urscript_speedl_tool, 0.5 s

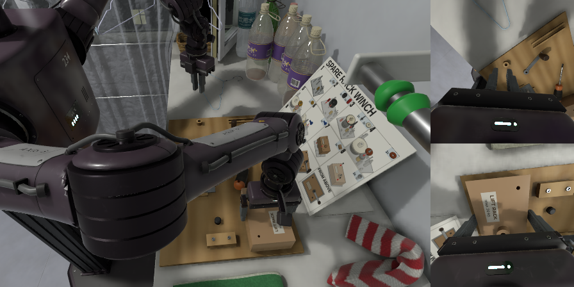R 133 570 295, 0 100 0, -100 0 -9, 110. L -58 471 729, 0 100 0, 82 0 -58, 19. Base. Camera 626, 0 72 69, 100 0 0

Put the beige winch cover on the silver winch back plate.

speedl(in_tool([0.000, -0.002, 0.007, 0.01, 0.00, 0.00]), a=5) # right
rq_move(93) # right
speedl(in_tool([0.000, 0.000, 0.000, 0.00, 0.00, 0.00]), a=5) # left
rq_move(212) # left
set_base([0.000, 0.000, 0.000])
